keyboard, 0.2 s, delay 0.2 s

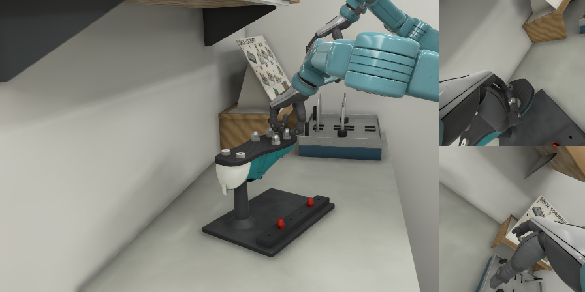R 335 117 1321, 0 100 0, -88 0 48, 96, tips 15 -12 123, 21 106 124, 4 106 125. L 156 273 1002, 0 100 -1, 76 -1 -65, 5, tips 18 -32 106, 18 -61 108, 7 -44 67. Base. Camera 470, -1 28 96, 100 5 0

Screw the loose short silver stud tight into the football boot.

L> e19 x4 thumb 0 2 1 index -1 -3 1 middle 0 0 1
